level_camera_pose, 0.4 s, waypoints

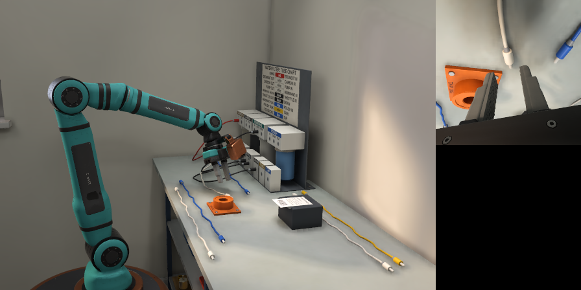R 25 549 1706, 27 91 -30, 74 0 67, 29. Camera 623, 0 24 97, 100 0 0
R506637677527591470574500567029

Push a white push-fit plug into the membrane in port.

R509651673540578452577500564029
